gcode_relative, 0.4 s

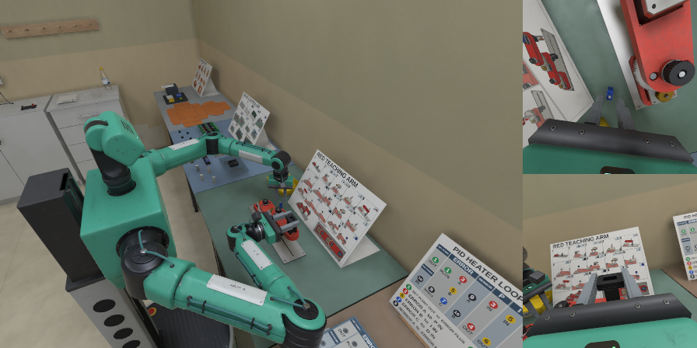R 554 -157 1001, 100 0 -1, 0 -100 -1, 44. L 650 111 859, 0 0 -100, -84 54 0, 25. Base. Camera 183 -775 1713, 32 75 -58, 91 -42 -4

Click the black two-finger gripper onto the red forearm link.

T1 G91 G1 X1.0 Y-0.3 Z-3.1 A-0.3 B-0.5 C0.0 S33.6
